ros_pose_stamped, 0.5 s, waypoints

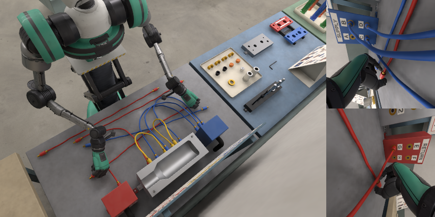R 486 -318 17, 7 -66 -74, 100 10 0, 14, tips 15 26 124, 15 67 125, 6 43 74, -10 40 66, -22 40 59. L 466 361 17, 10 66 -74, -99 13 -2, 15, tips 15 -26 124, 15 -67 126, 7 -44 74, -10 -40 66, -22 -39 59. Base. Camera 752 -238 1068, -31 35 -89, 60 79 10
right_pose: {position: {x: 0.4857, y: -0.3176, z: 0.0174}, orientation: {x: 0.628, y: 0.692, z: -0.239, w: 0.266}}
right_gripper: {position: 0.0138}
right_thumb: {thumb_x: 0.0151, thumb_y: 0.0264, thumb_z: 0.1243}
right_index: {index_x: 0.0153, index_y: 0.0672, index_z: 0.1251}
right_middle: {middle_x: 0.0061, middle_y: 0.0432, middle_z: 0.0737}
right_ring: {ring_x: -0.0098, ring_y: 0.0400, ring_z: 0.0664}
right_little: {little_x: -0.0215, little_y: 0.0396, little_z: 0.0592}
left_pose: {position: {x: 0.4661, y: 0.3615, z: 0.0166}, orientation: {x: -0.616, y: 0.700, z: 0.231, w: 0.276}}
left_gripper: {position: 0.0147}
left_thumb: {thumb_x: 0.0152, thumb_y: -0.0259, thumb_z: 0.1244}
left_index: {index_x: 0.0150, index_y: -0.0675, index_z: 0.1255}
left_middle: {middle_x: 0.0065, middle_y: -0.0437, middle_z: 0.0743}
left_ring: {ring_x: -0.0098, ring_y: -0.0401, ring_z: 0.0662}
left_little: {little_x: -0.0217, little_y: -0.0391, little_z: 0.0591}
base: {forward: 0.0000, left: 0.0000, turn_left: 0.000}

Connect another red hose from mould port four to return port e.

right_pose: {position: {x: 0.4856, y: -0.3176, z: 0.0127}, orientation: {x: 0.627, y: 0.692, z: -0.239, w: 0.266}}
right_gripper: {position: 0.0084}
right_thumb: {thumb_x: 0.0154, thumb_y: 0.0315, thumb_z: 0.1242}
right_index: {index_x: 0.0152, index_y: 0.0631, index_z: 0.1253}
right_middle: {middle_x: 0.0061, middle_y: 0.0432, middle_z: 0.0736}
right_little: {little_x: -0.0215, little_y: 0.0397, little_z: 0.0590}
left_pose: {position: {x: 0.4662, y: 0.3617, z: 0.0125}, orientation: {x: -0.617, y: 0.700, z: 0.231, w: 0.276}}
left_gripper: {position: 0.0085}
left_thumb: {thumb_x: 0.0149, thumb_y: -0.0311, thumb_z: 0.1242}
left_index: {index_x: 0.0150, index_y: -0.0615, index_z: 0.1256}
left_middle: {middle_x: 0.0065, middle_y: -0.0439, middle_z: 0.0737}
left_ring: {ring_x: -0.0098, ring_y: -0.0400, ring_z: 0.0658}
left_little: {little_x: -0.0212, little_y: -0.0393, little_z: 0.0584}
